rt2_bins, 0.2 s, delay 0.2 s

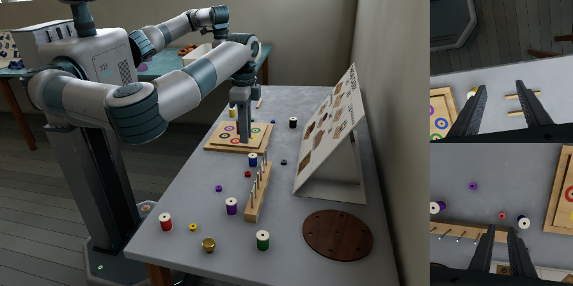R 602 -85 147, -1 0 -100, 0 100 0, 22. L 375 427 162, 0 0 -100, 0 100 0, 52. Base. Camera 810 -837 583, -33 80 -50, 94 33 -10

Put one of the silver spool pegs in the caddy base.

0 133 130 116 128 128 128 211 128 128 128 128 128 128 152 128 128 128
